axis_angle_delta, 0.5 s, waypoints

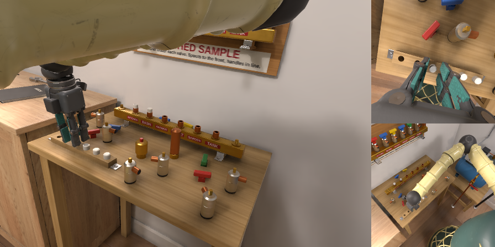R 491 230 810, 12 3 -99, 28 -96 0, 28. Camera 283 -379 1131, 68 61 -40, 70 -71 9

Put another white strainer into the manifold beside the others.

position: 0.0 0.0 -0.9; rotation: 0.49 -0.49 0.72 0.1; gripper: 0.9
